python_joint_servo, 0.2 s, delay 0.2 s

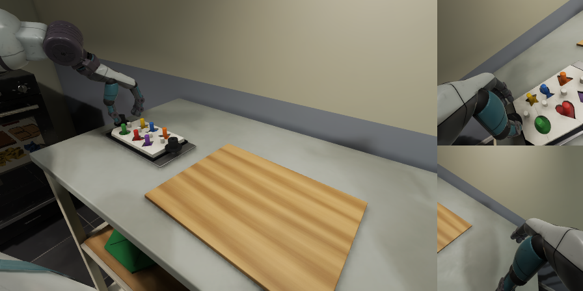R joints 10 66 83 126 80 -114 25, 383 -623 232, 1 0 -100, 94 -34 0, 119, tips 21 -14 152, 30 130 154, 6 130 155. L joints 145 58 -107 113 75 -56 41, 767 210 54, 0 0 -100, -94 34 0, 52, tips 27 -22 154, 33 -94 155, 9 -95 154. Torso joints 280. Camera 175 -281 362, 83 24 -51, 29 -96 3
right.servo_j([0.181, 1.156, 1.447, 2.199, 1.391, -1.996, 0.435])
right.gripper.move(0.119)
right.move_thumb(0.021, -0.014, 0.152)
right.move_index(0.030, 0.130, 0.154)
right.move_middle(0.006, 0.130, 0.155)
left.servo_j([2.523, 1.012, -1.862, 1.967, 1.304, -0.970, 0.722])
left.gripper.move(0.052)
left.move_thumb(0.027, -0.022, 0.154)
left.move_index(0.033, -0.094, 0.155)
left.move_middle(0.009, -0.095, 0.154)
torso.move(0.280)

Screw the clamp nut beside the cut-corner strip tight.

left.servo_j([2.522, 1.036, -1.859, 1.976, 1.314, -0.972, 0.701])
left.move_thumb(0.022, -0.022, 0.154)
